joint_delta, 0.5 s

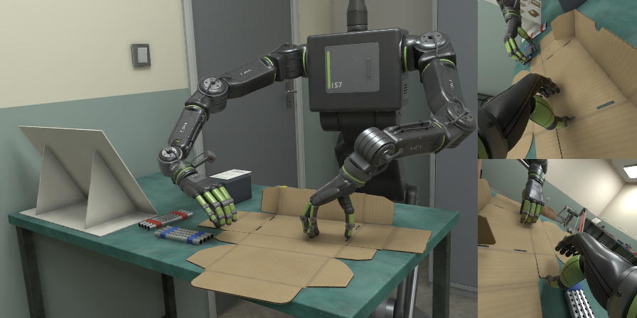R joints 75 31 -118 41 8 52 78, 608 -182 39, 7 44 -90, 46 78 42, 60, tips 15 9 124, 21 84 125, 4 84 125, -12 85 122, -28 87 109. L joints 53 16 -49 58 76 -73 -63, 552 62 19, 1 3 -100, -6 100 3, 61, tips 15 -9 125, 21 -82 126, 4 -87 126, -12 -85 121, -27 -84 111. Torso joints 424. Base. Camera 1549 375 399, -86 -47 -19, -46 88 -6

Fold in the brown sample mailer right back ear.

R488469501432499544506501t500500500i500500500m500500500r500500500l500500500 L498492483477483497499499t500500500i500498500m502505502r500500500l500496498 B500500500
